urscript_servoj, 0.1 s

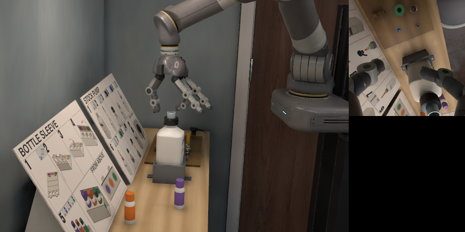R joints -58 48 -80 115 29 81 147, 521 -2 200, -3 2 -100, -83 56 4, 58, tips 0 -51 175, 30 124 157, 0 30 160, -30 124 157. Torso joints 752. Camera 647 1448 575, -9 -96 -27, -100 9 3
servoj([-1.0208, 0.8325, -1.3918, 2.0093, 0.5075, 1.4129, 2.5610])
rq_move(157)
set_thumb([0.000, -0.051, 0.175])
set_index([0.030, 0.124, 0.157])
set_middle([0.000, 0.030, 0.160])
set_ring([-0.030, 0.124, 0.157])
set_torso([0.752])

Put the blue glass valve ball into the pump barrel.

servoj([-0.9536, 0.8744, -1.3356, 2.0403, 0.6013, 1.3426, 2.5140])
rq_move(191)
set_thumb([0.000, -0.038, 0.161])
set_middle([0.000, 0.023, 0.160])
set_ring([-0.030, 0.125, 0.157])
